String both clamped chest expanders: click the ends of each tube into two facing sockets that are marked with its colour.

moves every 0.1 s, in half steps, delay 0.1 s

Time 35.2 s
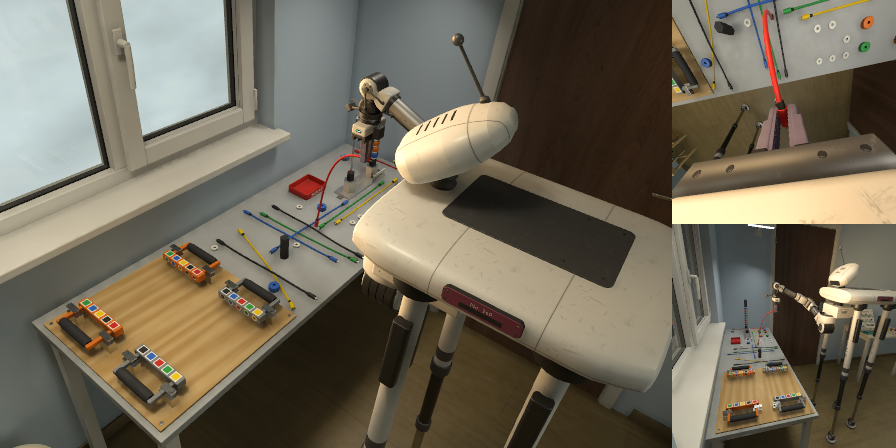C537 R536697592500600500559500581012e596677537

B504525501
B504523500
B503520500
B502517500
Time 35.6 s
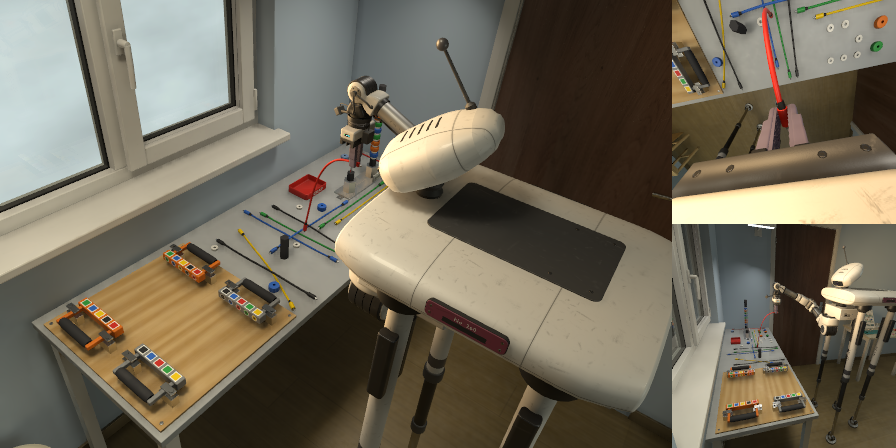C537 R529697586500600500558500581012e590677532

B502514500
B502511500
B501508500
B501505500
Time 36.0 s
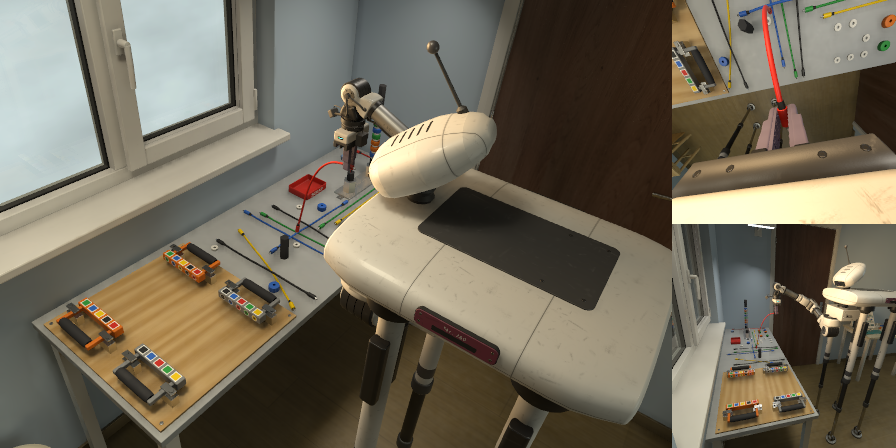C537 R525697581500600500558500581012e585677527

hold
hold
hold
hold
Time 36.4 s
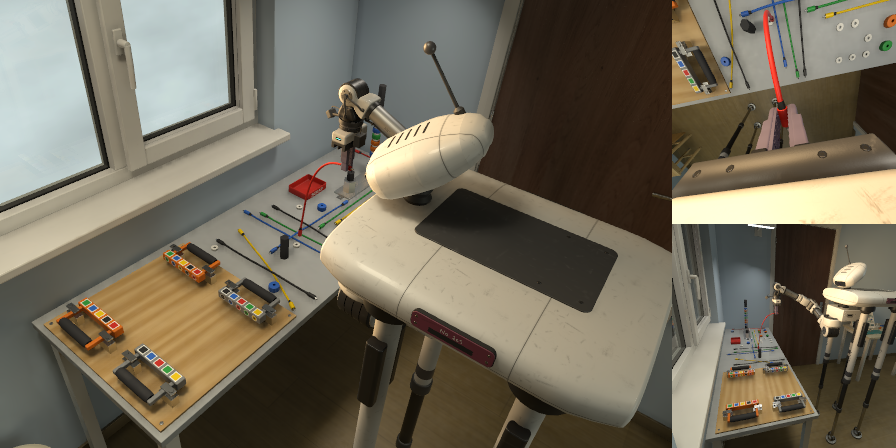C537 R524698581500600500558500581012e585677527

hold
hold
hold
hold
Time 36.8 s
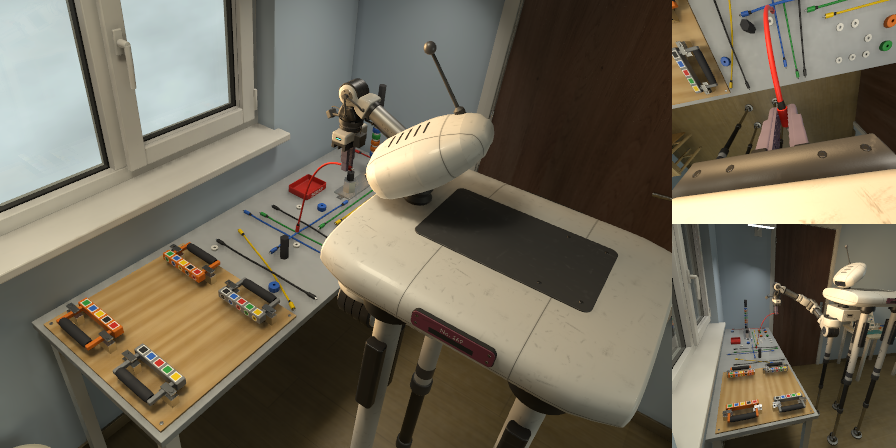C537 R524697581500600500558500581012e585677527

hold
hold
R477500495500510500500e489472495
R447498488499520498500e474458498
